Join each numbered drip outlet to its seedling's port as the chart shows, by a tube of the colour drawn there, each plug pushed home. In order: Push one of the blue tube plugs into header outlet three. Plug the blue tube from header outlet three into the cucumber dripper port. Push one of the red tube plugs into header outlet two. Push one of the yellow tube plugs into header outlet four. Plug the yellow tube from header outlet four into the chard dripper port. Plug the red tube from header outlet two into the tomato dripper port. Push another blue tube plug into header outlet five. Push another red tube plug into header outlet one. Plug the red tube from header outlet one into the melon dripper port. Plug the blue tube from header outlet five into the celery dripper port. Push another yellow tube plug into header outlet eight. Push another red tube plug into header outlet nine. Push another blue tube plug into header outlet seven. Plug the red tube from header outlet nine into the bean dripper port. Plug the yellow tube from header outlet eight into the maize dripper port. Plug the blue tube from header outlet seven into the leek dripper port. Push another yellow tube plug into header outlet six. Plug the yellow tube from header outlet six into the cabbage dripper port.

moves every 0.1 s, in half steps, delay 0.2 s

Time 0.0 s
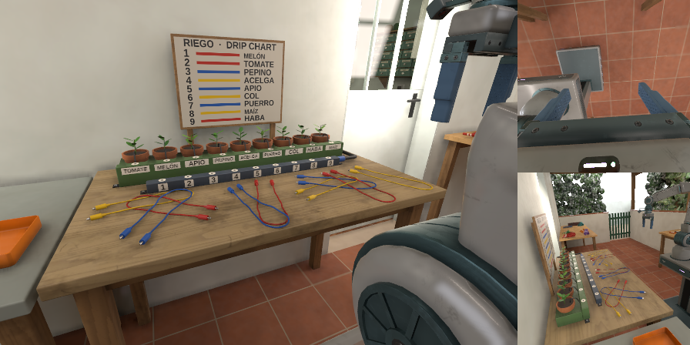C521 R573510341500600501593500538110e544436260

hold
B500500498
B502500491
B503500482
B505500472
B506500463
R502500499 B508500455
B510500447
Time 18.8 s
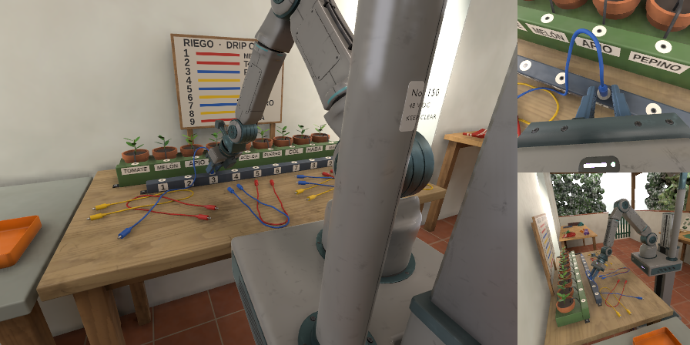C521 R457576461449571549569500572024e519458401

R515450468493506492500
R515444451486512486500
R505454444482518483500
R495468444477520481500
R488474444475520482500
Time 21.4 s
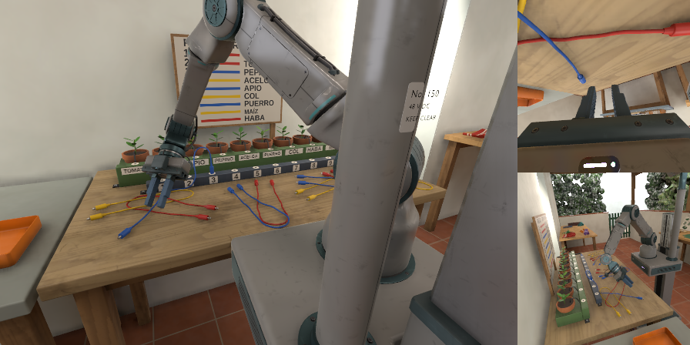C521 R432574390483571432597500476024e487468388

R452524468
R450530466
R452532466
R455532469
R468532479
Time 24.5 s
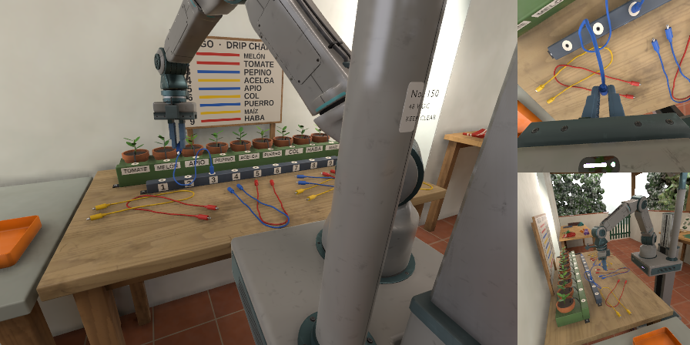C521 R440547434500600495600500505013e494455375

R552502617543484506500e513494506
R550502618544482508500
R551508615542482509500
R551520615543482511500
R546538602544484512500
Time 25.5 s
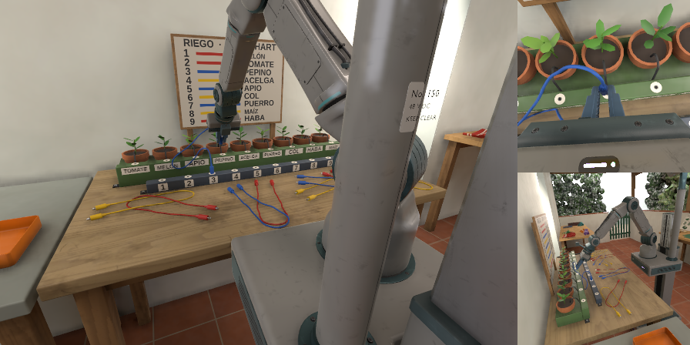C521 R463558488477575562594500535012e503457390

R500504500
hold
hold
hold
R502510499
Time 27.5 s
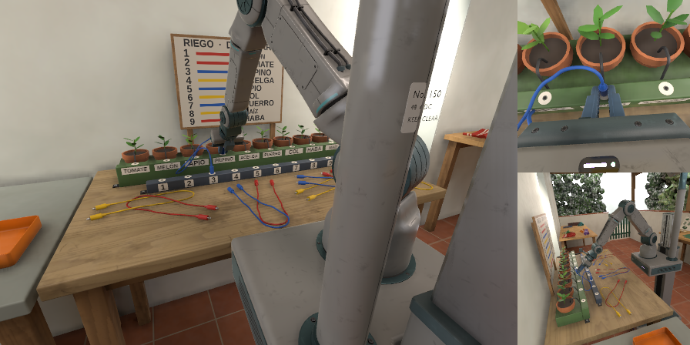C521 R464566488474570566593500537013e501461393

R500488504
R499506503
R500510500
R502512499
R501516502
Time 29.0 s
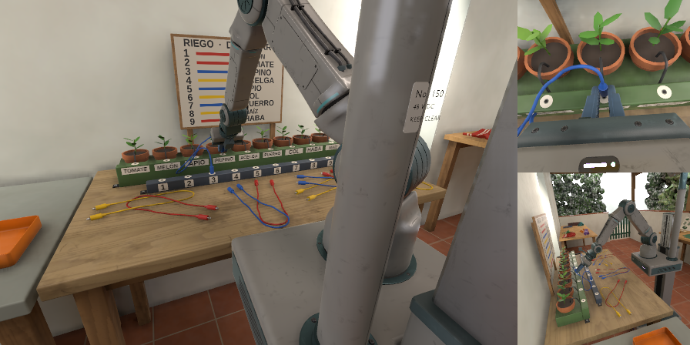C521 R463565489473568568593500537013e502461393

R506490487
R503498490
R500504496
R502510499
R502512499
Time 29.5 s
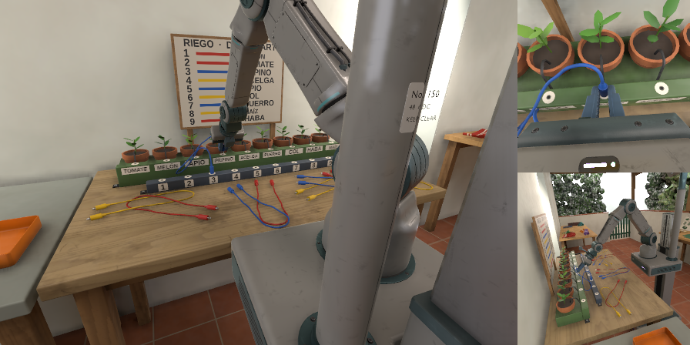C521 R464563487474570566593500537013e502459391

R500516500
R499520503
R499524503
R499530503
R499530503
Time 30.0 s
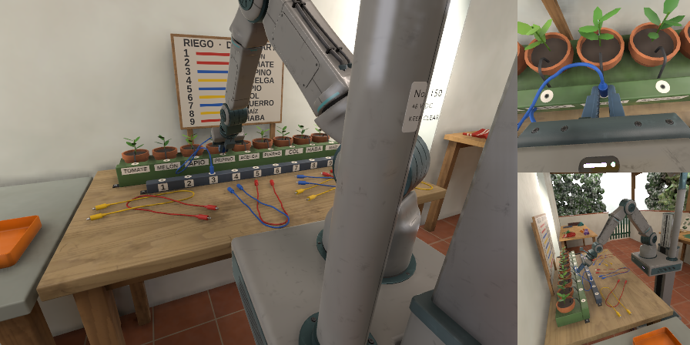C521 R464565487473569567593500537013e502460392

hold
hold
hold
R502510499
R500496500
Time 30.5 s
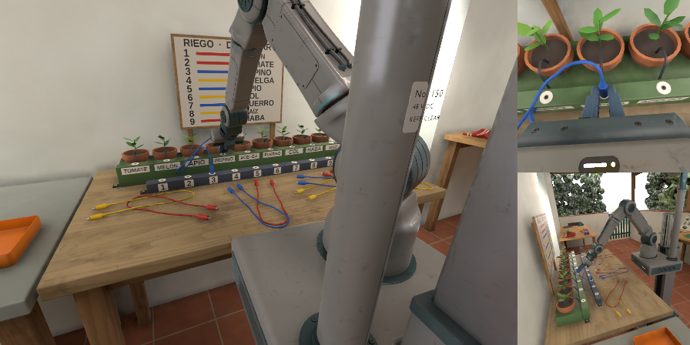C521 R464565487473568568593500537013e501460392

R497492508
R493492516
R495498515
R499502507
R502508499
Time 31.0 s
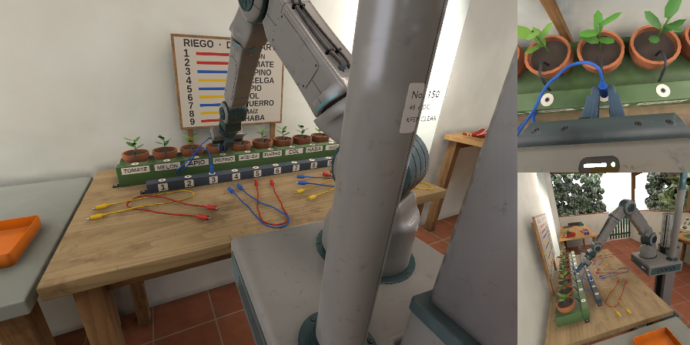C521 R463564489474571566593500537013e502460393

R502514499
R500516500
R500518504
R500522504
R500528504
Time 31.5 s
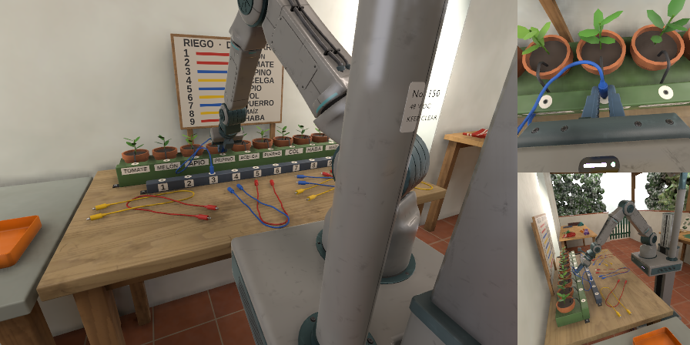C521 R463565489474570566593500537013e501461394

hold
R500526504
hold
hold
hold
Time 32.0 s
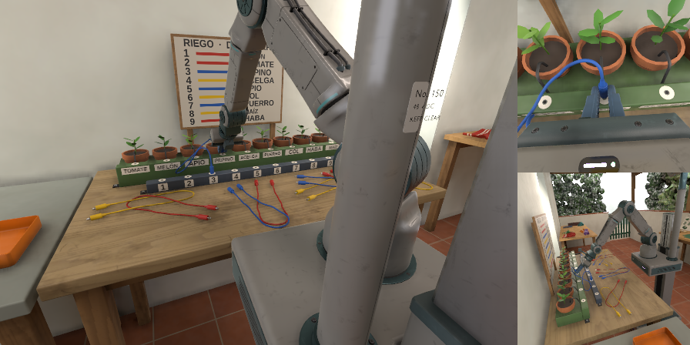C521 R463566489473569567593500537013e501462394

hold
hold
R502514499500500500500
R501506497504500500500
R503504497510500503500
R503506497512500504500
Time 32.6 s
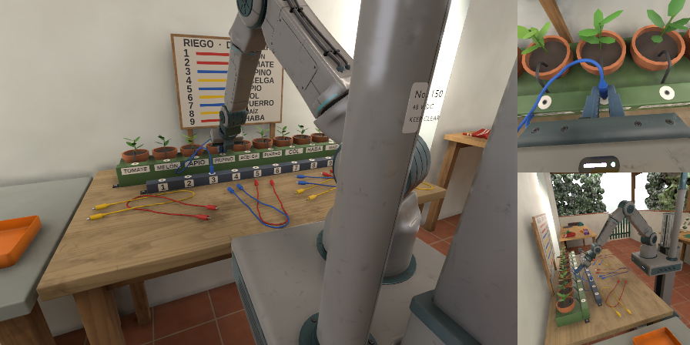C521 R463566489473568568593500537013e501462394

R503510497510502504500
R503516497508502503500
R503520497
R501522497
hold
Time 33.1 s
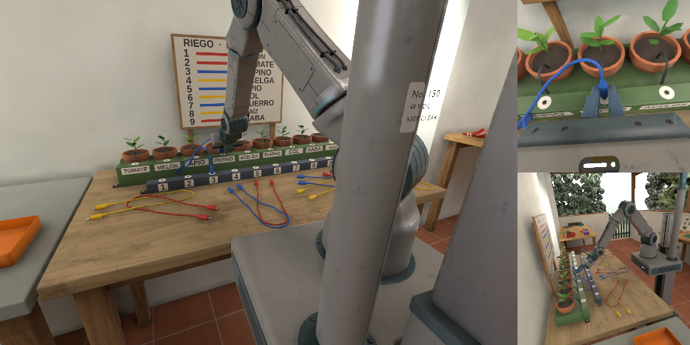C521 R463566489470559575593500537013e498463393

hold
R502508499
R501494497492500497500
R504492494482500492500
R506494489474500489500
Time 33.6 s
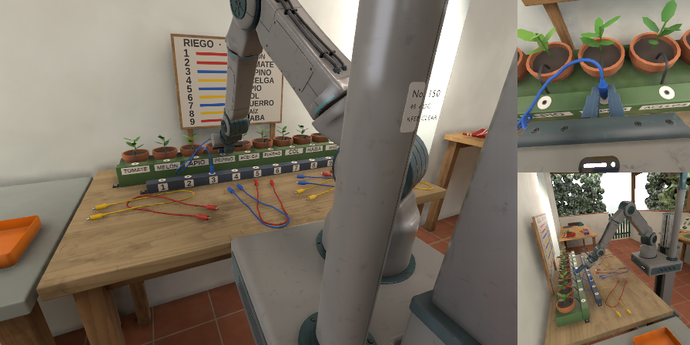C521 R463566489471559575593500537013e498463393

R505498491479500491500
R501502497
R500504500
hold
hold
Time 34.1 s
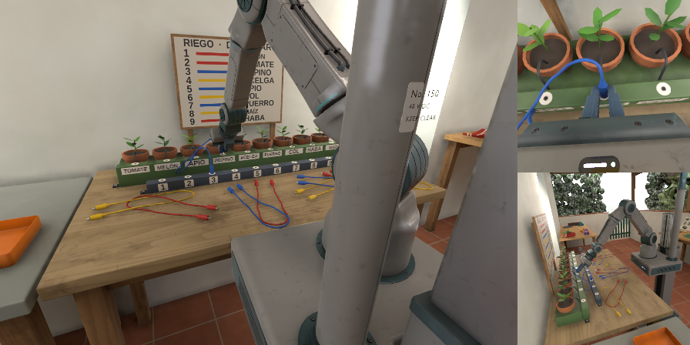C521 R464565488474570566593499537013e501460392

hold
hold
R500502500
R500504500
R500506500
R500510500
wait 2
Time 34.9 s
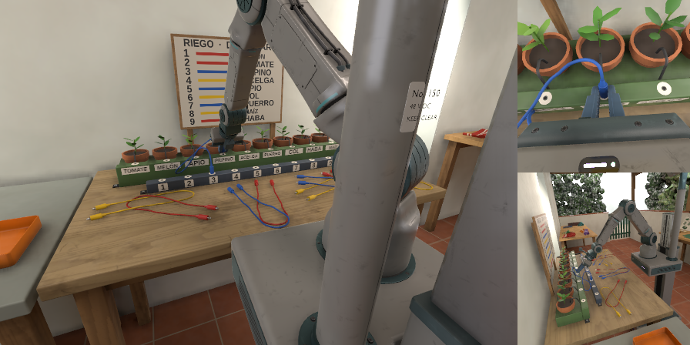C521 R464565488474570567593499537013e501460392

R500508500
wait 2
R498508501
R501508502
R503508501
hold
R502508499
R501508497
hold
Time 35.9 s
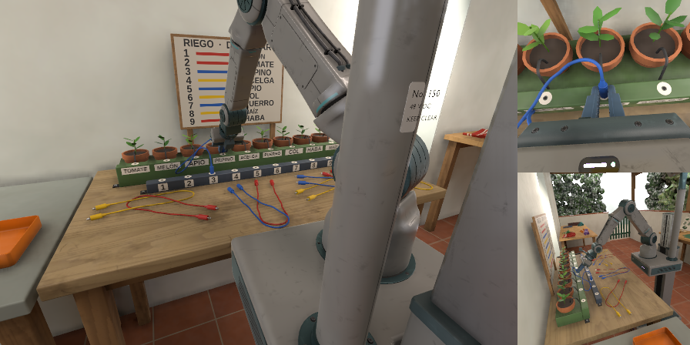C521 R464565488474570567593500537013e502460393

R501510497
R498510496
hold
R497508499
hold
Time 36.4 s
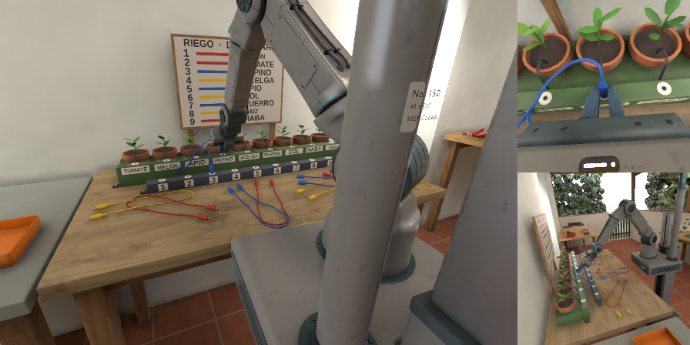C521 R464565488474569567593499537013e501460392

R496510500
R496508502
R497508503
hold
R500508504
hold
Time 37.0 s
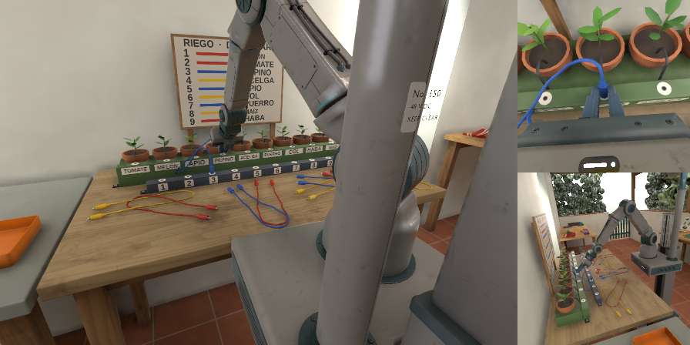C521 R464565488474570567593499537013e501460392

R502508504
R503508503
hold
R505508502
R506508500
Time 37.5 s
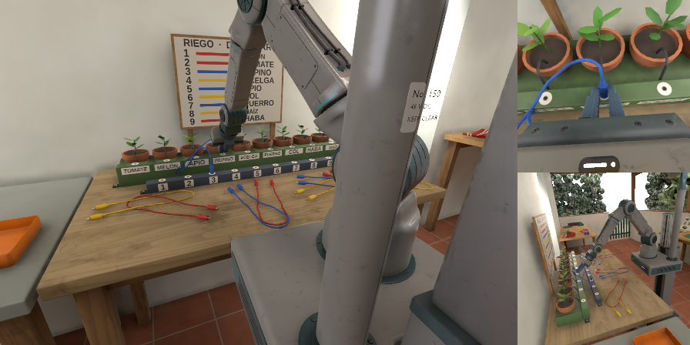C521 R464565488474570566593500537013e502460393

R508508499
R507508497
hold
R504508494
R502508495
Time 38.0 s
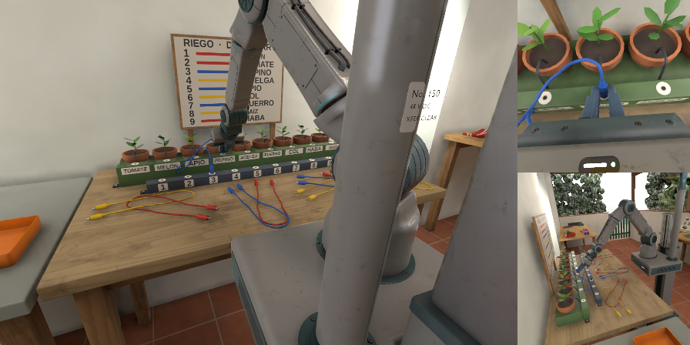C521 R464565488474570567593500537013e502460393

R500510494
R496508495
R494508496
R492510497
R490508496
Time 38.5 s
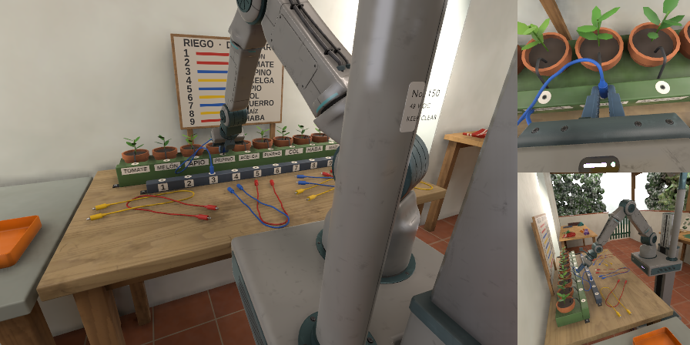C521 R465565487475570567593499536013e501460392

R488508496
R487508499
R490508502
R495508504
R498508505
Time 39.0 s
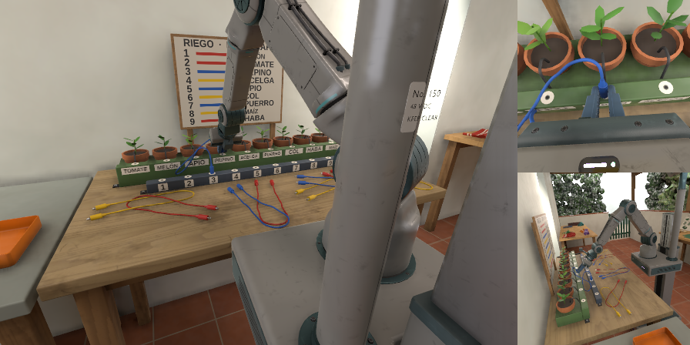C521 R463565487475570567593499536013e500461391

R499508507
R502508510
R504508509
R506508509
R508508510
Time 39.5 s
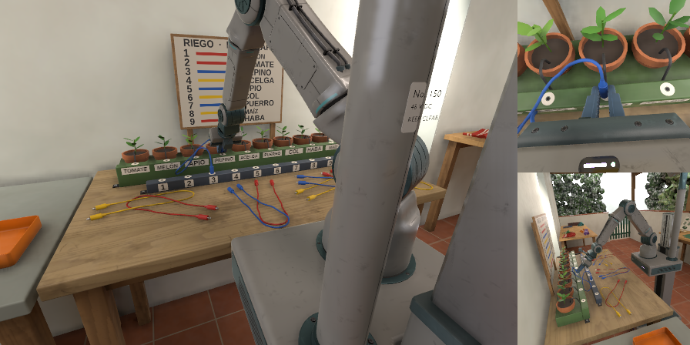C521 R463565488474570566593500537013e501461393

R511508511
R513508510
R513508506
hold
R506506500
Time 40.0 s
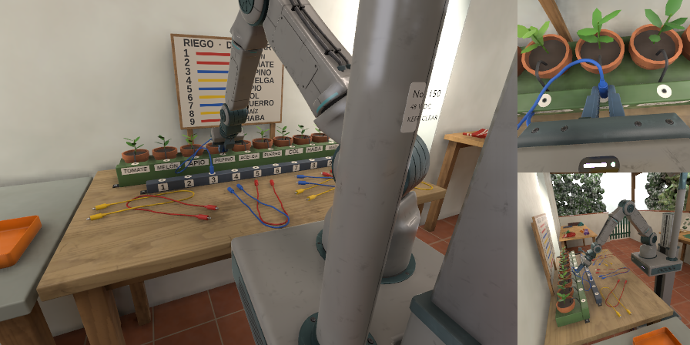C521 R464565489473570566593500537013e503460394

R503506497
hold
R502508495
R503508492
R501508491
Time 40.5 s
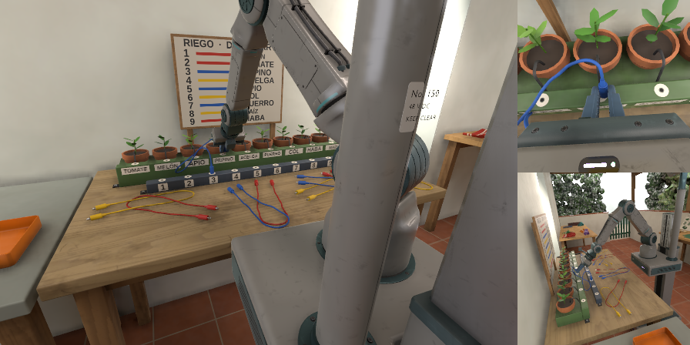C521 R465565489474570567593500537013e502460393

R497508488
R497508488
hold
R494508491
R493508494
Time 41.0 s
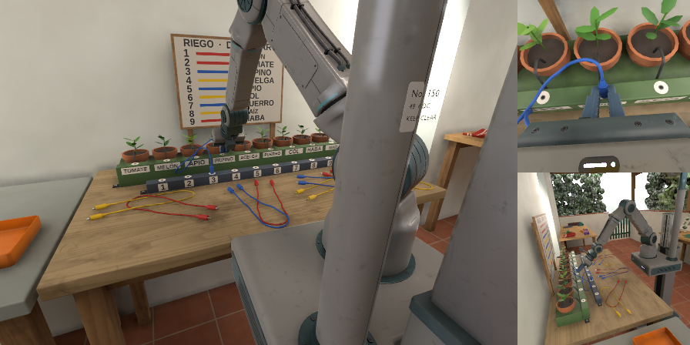C521 R465565487474569567593499536013e501460392

R493508494
R493508494
hold
R491508495
R490508497
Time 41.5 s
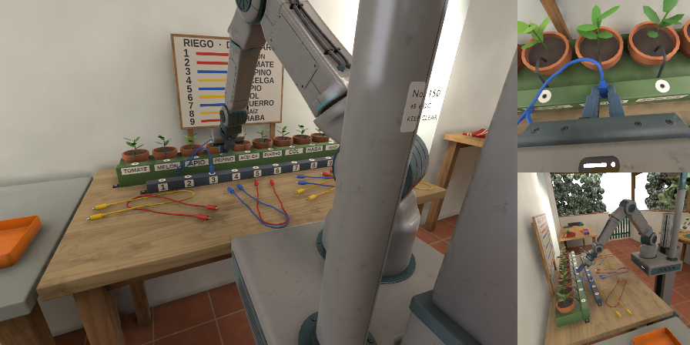C521 R465565487475570567593499536013e501460391

hold
hold
R493506499
R491508499
R490508502
hold
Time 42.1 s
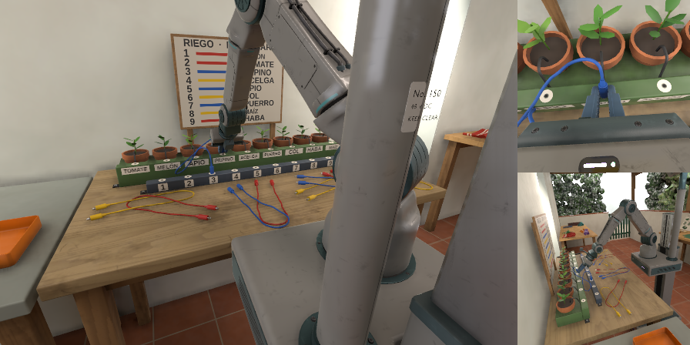C521 R464565487475570567593499536013e500460391

R494506502
R495506504
R496508506
hold
R498508505
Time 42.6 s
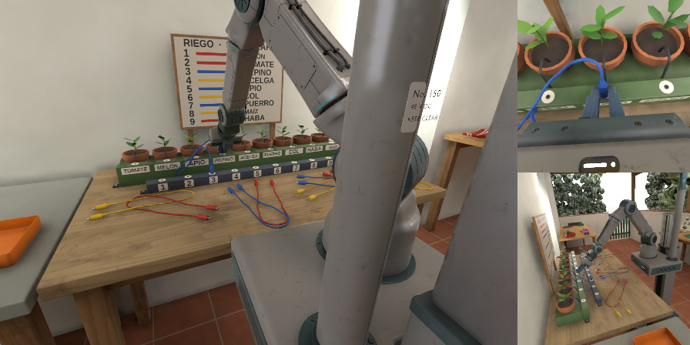C521 R463565487474570566593499537013e500460391

R499508507
R499508509
hold
R501506508
R503506507
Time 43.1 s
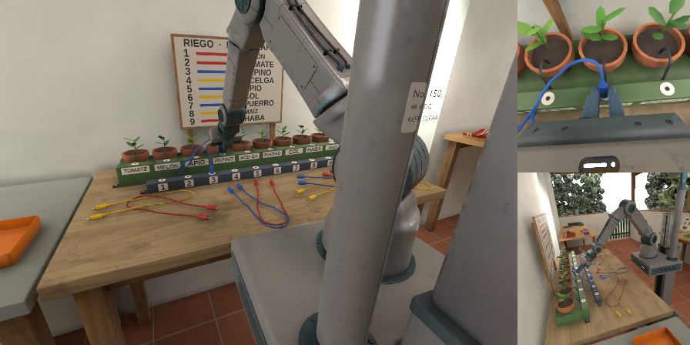C521 R463565488474570566593500537013e500461392

R504508509
R505508507
R505508507
R507506506
R507506506
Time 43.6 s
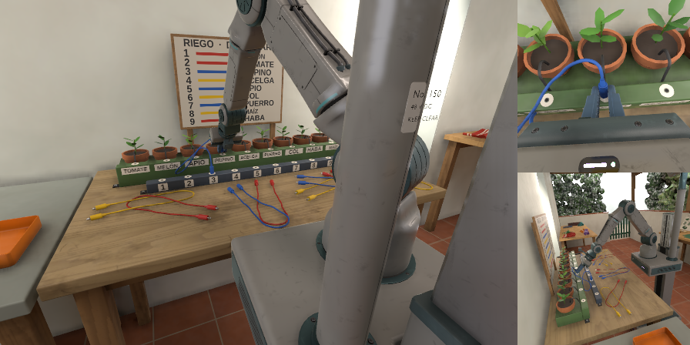C521 R463565488474570566593500537013e501461393

R507508506
R506506504
R505506502
R507506501
R509506501
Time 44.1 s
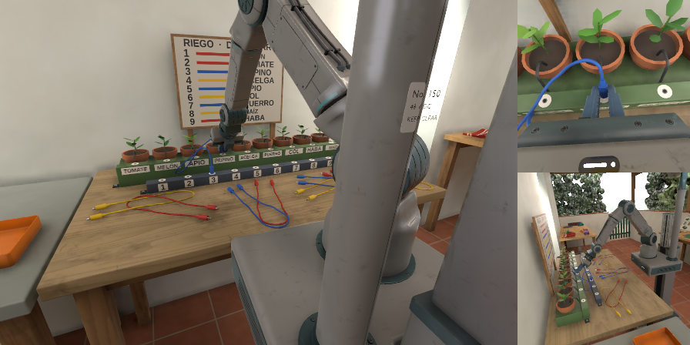C521 R464565489474570566593500537013e502461394

R509508501
R509508501
R506506500
R506508498
R505508496
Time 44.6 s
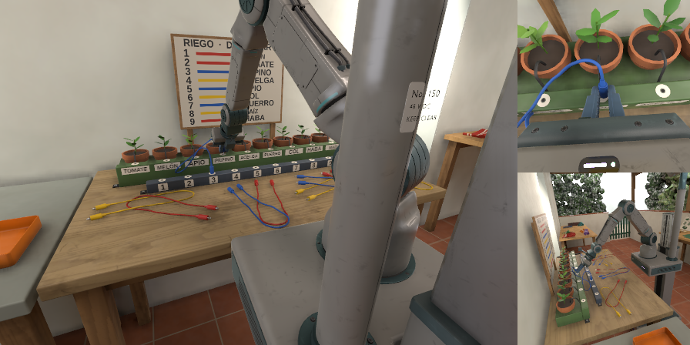C521 R465565489474570567593500537013e503460394

R505506496
R504508494
hold
R501508493
R501508491
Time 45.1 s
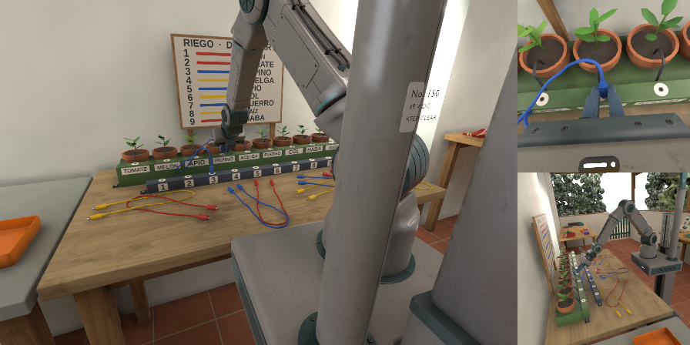C521 R465565489474569567593500537013e502460393

R501508491
R498508490
hold
R496508491
R494508491
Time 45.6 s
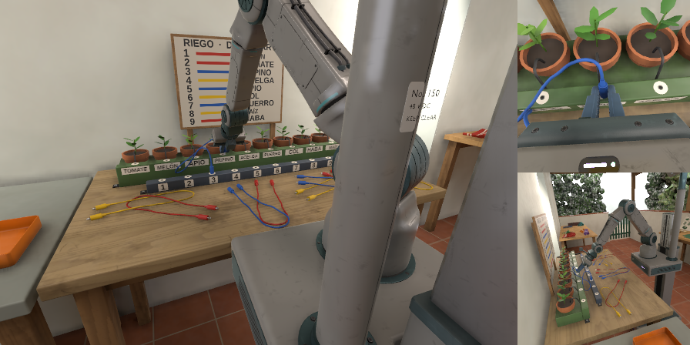C521 R465565488474569567593499536013e502460393

R494506490
R492508490
R493508492
hold
R492506497
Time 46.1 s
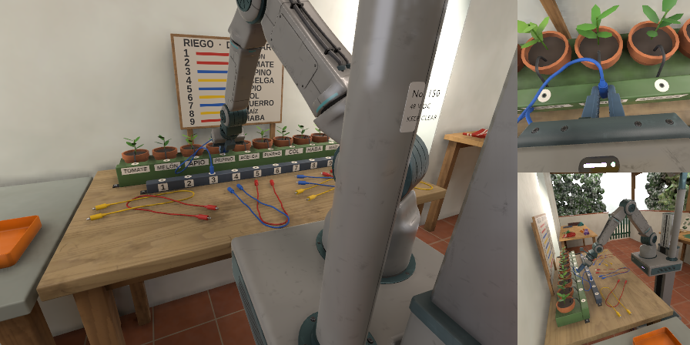C521 R465565487475570567593499536013e501460392

R492506497
hold
R490508497
hold
R490506497
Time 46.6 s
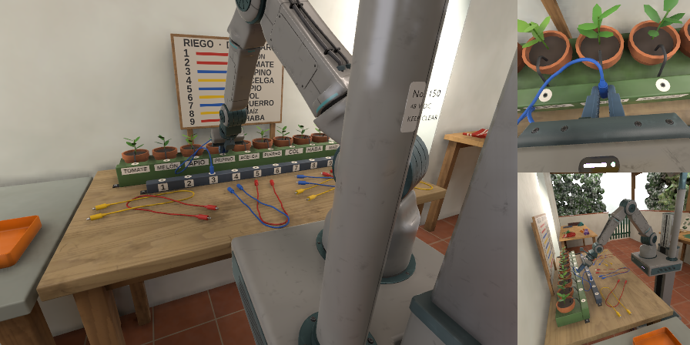C521 R465565486475570567593499536013e501460391

R489506500
hold
hold
R494506500
R492506501
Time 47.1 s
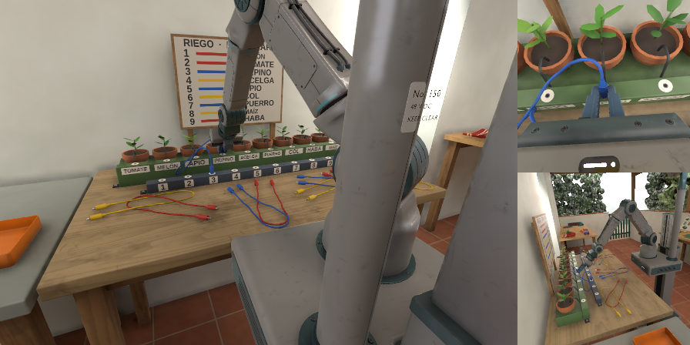C521 R463565486475570567593499536013e500460391

R493506503
hold
R495508504
hold
R496506506
R494506507
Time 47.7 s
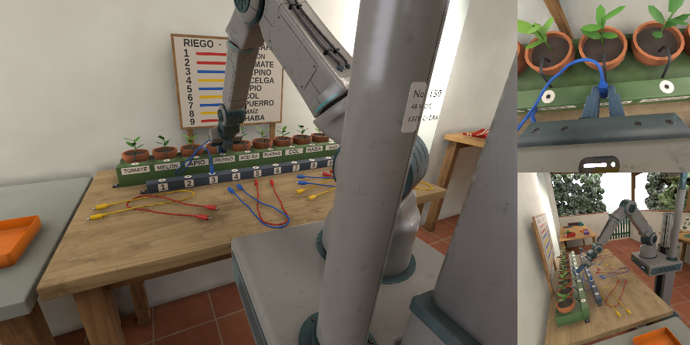C521 R463565487475570566593499536013e500460391

hold
R498508505
R496506506
hold
R498506505
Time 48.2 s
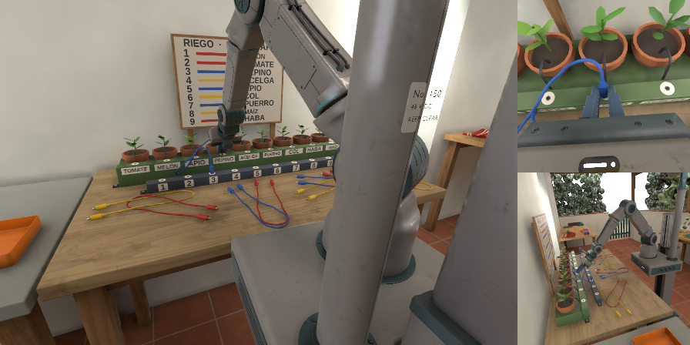C521 R463565488474570566593499537013e500461392

R500506506
R499506507
hold
R501506508
R503508507
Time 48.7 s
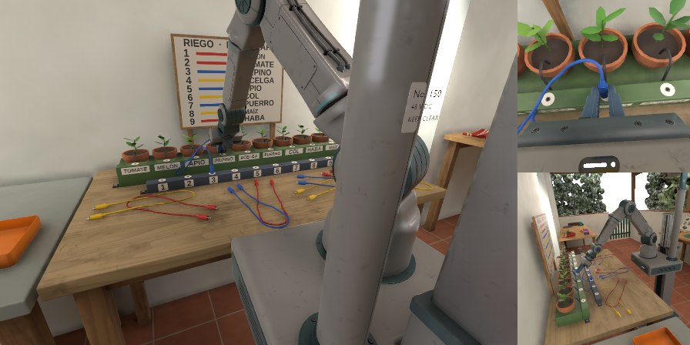C521 R462565488474570566593500537013e500461393

R504506509
R505506507
R507506506
R501504502
R499504498
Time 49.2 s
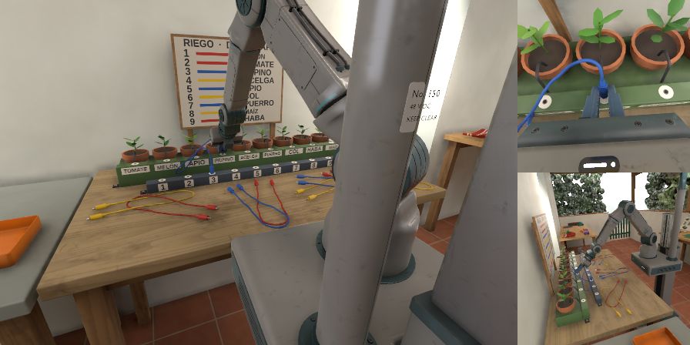C521 R463566489474571566593499537013e501461393

R501506497
R499508498498500501500
R499510498
R499510498500500500500
R499512498
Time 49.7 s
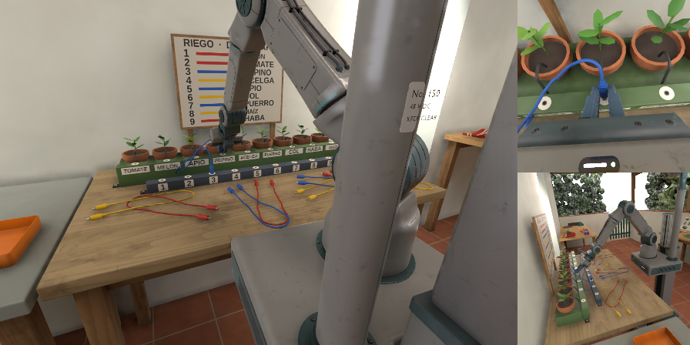C521 R463566490474570567593500537013e501462394

R499514498500498500500
R499516498
R500518500500500500500
hold
hold
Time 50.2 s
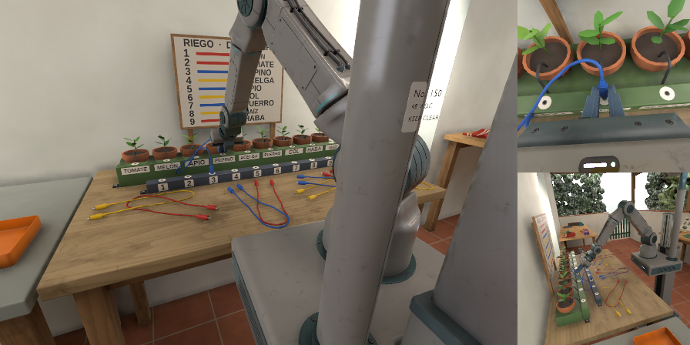C521 R463566490473567569593500537013e501462394

R498518501498500501500
hold
R497514499
R498510501
R497508503
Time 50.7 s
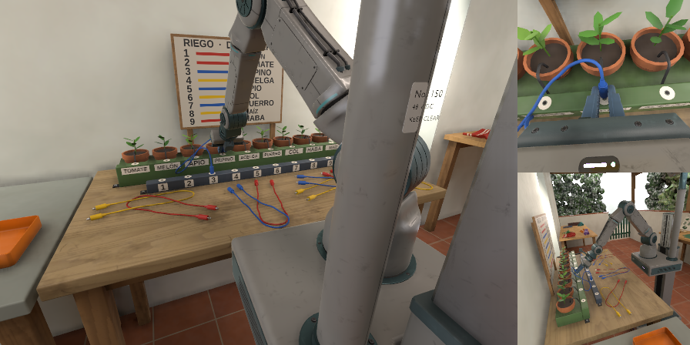C521 R463566490472566569593501537013e501462394

hold
R498506501
R500506500
hold
hold
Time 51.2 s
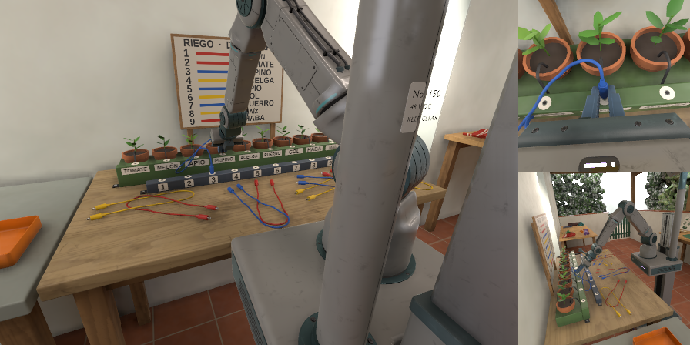C521 R463566490472567569593501537013e501462394

R499506503491500495500
R499508503482500492500
R499510503474500489500
R499510503469500489500
R499512503472500490500
R499514503477500492500
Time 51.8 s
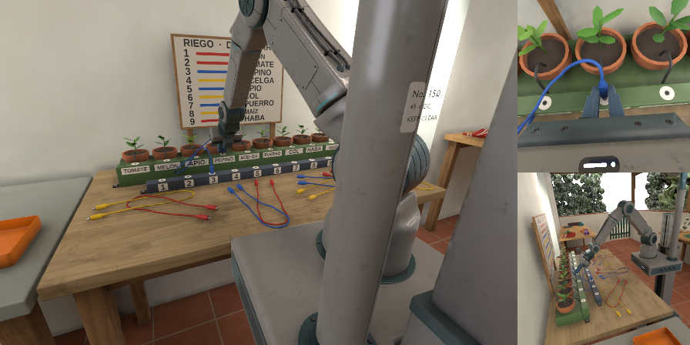C521 R463566490476575561593500537013e503462395

R501516502487500494500
R501520502
R500524500
R500528500
hold
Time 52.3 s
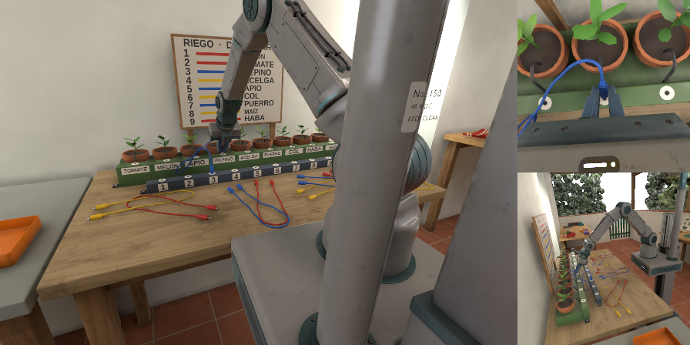C521 R463566490480585549593501537013e504463399

hold
hold
hold
R501500497
R501474493497498497500
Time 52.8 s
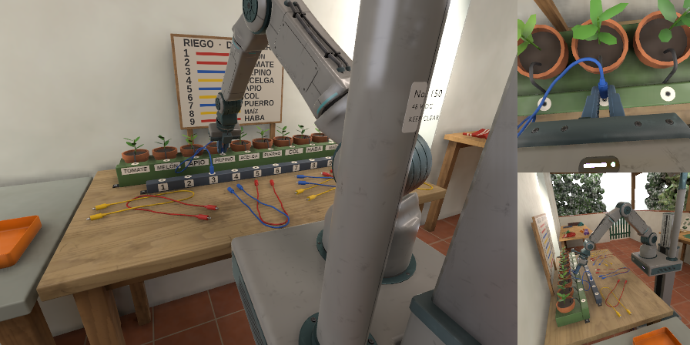C521 R463567491480585549593501537013e504464399

R505444474493498494500
R510422451486498493500
R516434422477498490500
R523454402472498490500
R524474389469498489500
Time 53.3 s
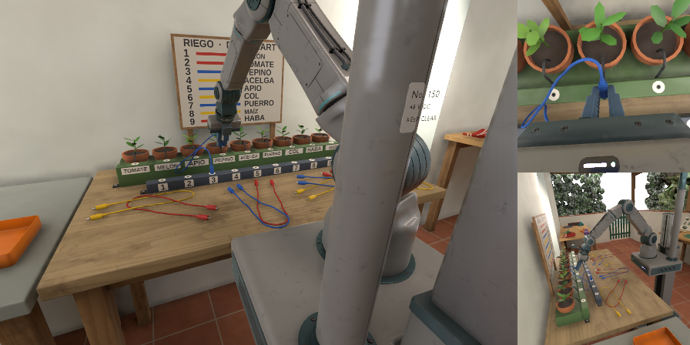C521 R464556484483589542592499538013e508455391

R524490384469498487500
R524506384468498485500
R524518384469498487500
R524538384469498487500
R524558384469498487500
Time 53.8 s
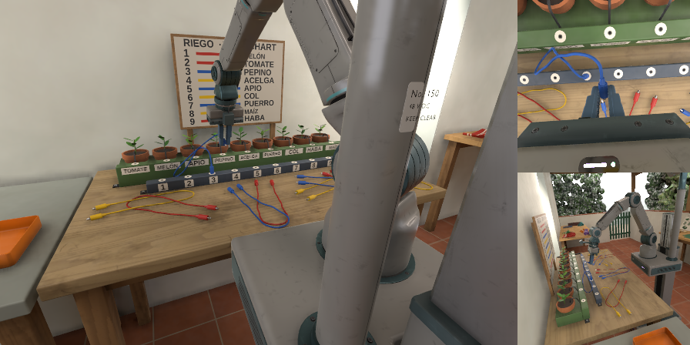C521 R470552455493598517592499540013e513447380

R524572384469496487500
R524578384469496487500
R525582386469498487500
R523582391469498487500
R520576410469498487500
